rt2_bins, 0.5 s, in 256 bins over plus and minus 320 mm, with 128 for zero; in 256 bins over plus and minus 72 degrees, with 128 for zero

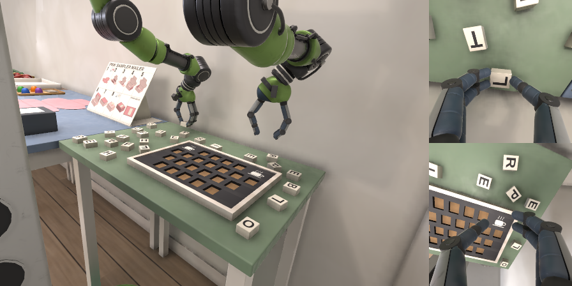R 479 -122 128, 0 0 -100, 52 -86 0, 38, tips 0 -28 146, 12 27 147, -12 27 147. L 531 318 49, 5 0 -100, -18 98 -1, 31, tips 0 24 145, 12 -24 146, -12 -24 146. Base. Camera -89 -453 296, 69 65 -32, 71 -70 9

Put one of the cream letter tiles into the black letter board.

0 128 128 128 128 128 128 176 128 128 128 128 128 128 128 128 128 102 94 135 125 127 164 223 128 129 129 128 127 129 128 127 128 128 128 128
